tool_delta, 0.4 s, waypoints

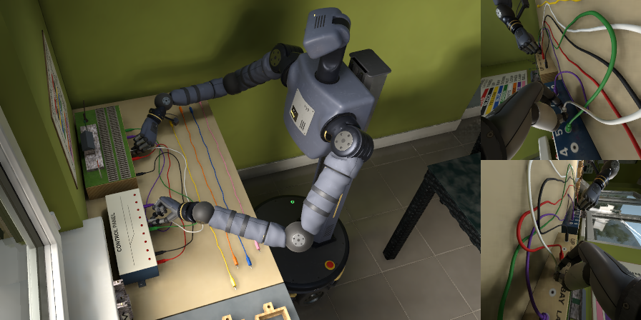R -348 1368 1214, -76 57 -30, 32 -7 -94, 0, tips 15 38 124, 16 57 125, 6 45 63, -10 43 56, -22 41 51. L -232 1370 894, -77 58 -26, 31 -2 -95, 0, tips 15 -38 123, 16 -58 126, 6 -44 63, -10 -42 56, -22 -42 51. Base. Camera 1413, 4 76 65, 100 -5 0

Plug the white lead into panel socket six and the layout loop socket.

R496497507501499500500t504534482i508465480m500499500r500499500l500500500 L493503513499500500500t505467483i508536479m500500500r500498499l500500500 B500500500
